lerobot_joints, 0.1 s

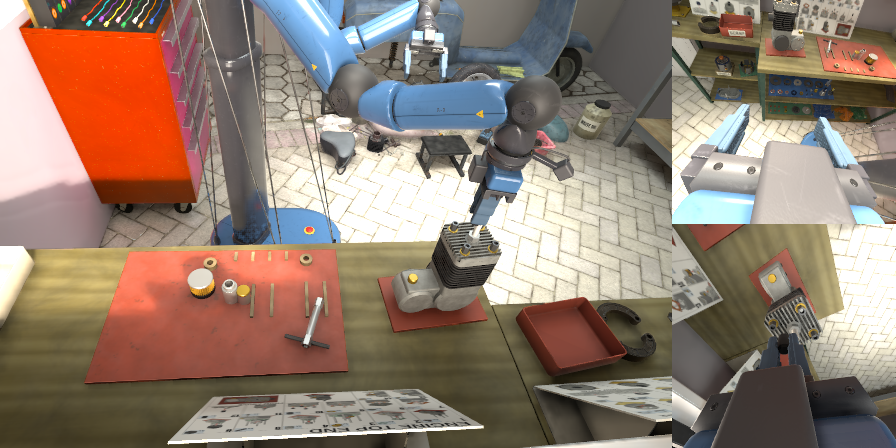R joints 13 48 67 0 -115 151, 666 -346 304, 0 -1 -100, -27 96 -1, 16. L joints 30 -6 126 63 -111 -68, 408 190 277, 33 -77 -54, -92 -39 0, 94. Torso joints 775. Base. Camera 612 -946 803, -24 65 -72, 90 43 8
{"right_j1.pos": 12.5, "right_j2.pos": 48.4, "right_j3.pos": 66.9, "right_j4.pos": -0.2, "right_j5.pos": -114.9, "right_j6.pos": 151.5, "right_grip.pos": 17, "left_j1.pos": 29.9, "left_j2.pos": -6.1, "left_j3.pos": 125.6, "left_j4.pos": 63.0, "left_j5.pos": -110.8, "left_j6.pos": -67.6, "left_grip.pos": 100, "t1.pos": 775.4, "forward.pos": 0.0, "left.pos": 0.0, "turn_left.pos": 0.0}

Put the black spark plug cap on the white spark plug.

{"right_j1.pos": 11.6, "right_j2.pos": 49.7, "right_j3.pos": 64.6, "right_j4.pos": 0.2, "right_j5.pos": -114.4, "right_j6.pos": 152.0, "right_grip.pos": 0, "left_j1.pos": 29.8, "left_j2.pos": -6.1, "left_j3.pos": 125.6, "left_j4.pos": 63.0, "left_j5.pos": -110.7, "left_j6.pos": -67.6, "left_grip.pos": 100, "t1.pos": 775.4, "forward.pos": -0.1, "left.pos": 0.0, "turn_left.pos": 0.0}
